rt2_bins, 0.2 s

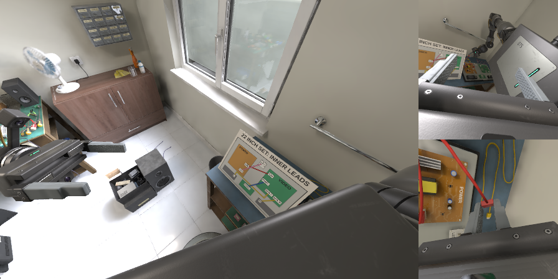R 99 -649 145, 32 -30 -90, 68 -59 44, 21. L 310 129 585, -26 -96 -7, -90 21 38, 110. Base. Head -17 50. Camera 124 -23 817, 61 -19 -77, -30 -96 0

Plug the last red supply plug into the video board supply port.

0 100 123 130 140 114 60 255 128 128 128 128 128 128 0 128 128 128 128 128
